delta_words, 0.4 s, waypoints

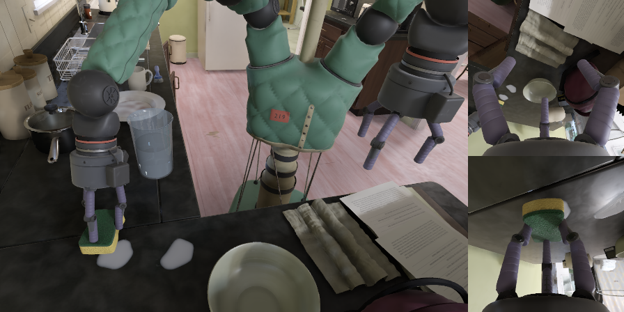R -215 432 329, 0 93 -37, 88 18 45, 47. L 274 259 375, 0 100 0, 96 0 -27, 102. Camera 493, 5 60 80, 100 -8 0

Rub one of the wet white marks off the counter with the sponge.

R left 18 down 8 near 5 tipaway 0 close 1 L right 0
